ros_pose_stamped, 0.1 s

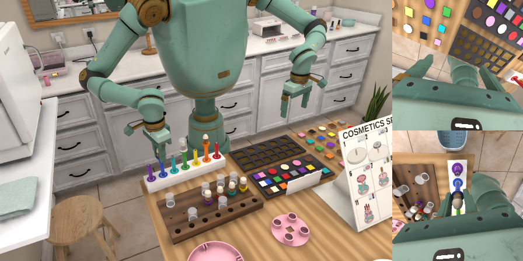R 255 -372 127, 0 0 -100, -100 -4 0, 27. L 377 163 171, -1 0 -100, 0 -100 0, 110. Base. Camera 951 -650 713, -71 44 -55, 56 83 -6
right_pose: {position: {x: 0.2546, y: -0.3719, z: 0.1275}, orientation: {x: 0.719, y: -0.695, z: 0.002, w: 0.000}}
right_gripper: {position: 0.0268}
left_pose: {position: {x: 0.3765, y: 0.1626, z: 0.1709}, orientation: {x: 1.000, y: 0.000, z: -0.003, w: 0.002}}
left_gripper: {position: 0.1100}
base: {forward: 0.0000, left: 0.0000, turn_left: 0.000}

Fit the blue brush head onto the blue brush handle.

right_pose: {position: {x: 0.2534, y: -0.3718, z: 0.1172}, orientation: {x: 0.719, y: -0.695, z: 0.001, w: 0.001}}
right_gripper: {position: 0.0000}
left_pose: {position: {x: 0.3769, y: 0.1622, z: 0.1707}, orientation: {x: 1.000, y: 0.000, z: -0.004, w: 0.002}}
base: {forward: 0.0001, left: 0.0001, turn_left: 0.000}
